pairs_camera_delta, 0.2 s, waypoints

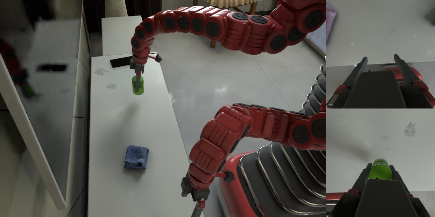R -122 -109 1345, -15 74 66, -6 -67 74, 53. L 76 294 855, -14 75 65, -20 -66 72, 80. Camera 914, 1 -73 -68

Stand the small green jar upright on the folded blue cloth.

R: position x=+0 y=+0 z=+0 rotation rx=+0.0 ry=+0.0 rz=+0.0 grip=-14 | L: position x=+0 y=+0 z=+0
